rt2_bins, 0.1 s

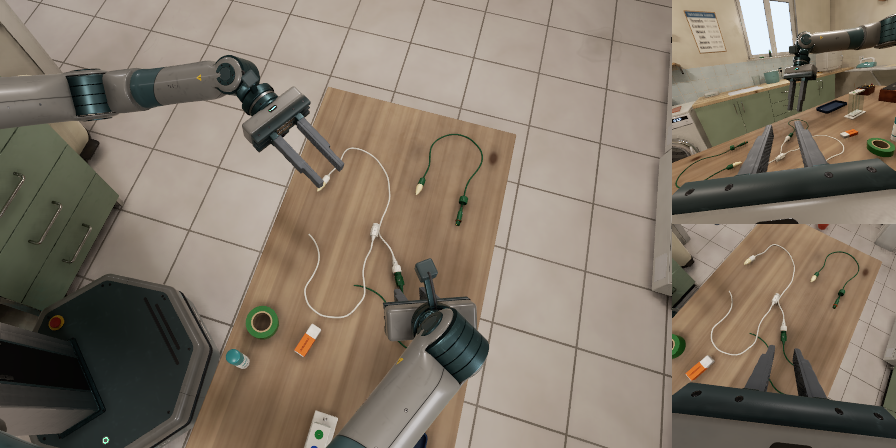R 731 -419 926, 22 40 -89, 88 -48 0, 34. L 725 -155 983, 18 -97 -15, -98 -18 -1, 40. Camera 514 -514 1742, 20 32 -92, 84 -55 0

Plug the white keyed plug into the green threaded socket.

1 128 128 128 128 128 128 188 128 128 128 128 128 128 175
